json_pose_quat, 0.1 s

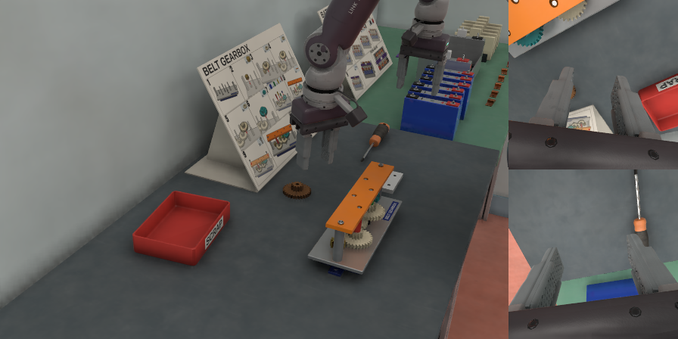R 379 -317 1050, 2 -1 -100, 100 -3 2, 70. L 473 84 1020, 7 -10 -99, 62 79 -3, 42. Base. Camera 127 1055 1541, 38 -79 -47, -90 -45 2
{"right": {"position": [0.379, -0.317, 1.050], "rotation": [0.011, 0.719, 0.695, 0.002], "gripper": 0.070}, "left": {"position": [0.473, 0.084, 1.020], "rotation": [0.048, 0.325, 0.944, -0.034], "gripper": 0.042}, "base": [0.000, 0.000, 0.000]}

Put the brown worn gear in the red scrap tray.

{"right": {"position": [0.357, -0.304, 1.078], "rotation": [0.004, 0.719, 0.695, 0.000]}, "left": {"position": [0.502, 0.041, 1.007], "rotation": [0.066, 0.425, 0.902, -0.048]}}
